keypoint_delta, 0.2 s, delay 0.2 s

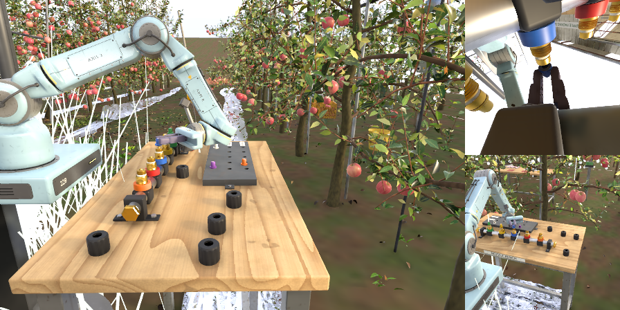R -193 198 771, -81 -1 -58, 58 1 -81, 12. Camera 1155, 0 30 95, 100 0 0

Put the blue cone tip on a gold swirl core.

R500508500502499496497499504
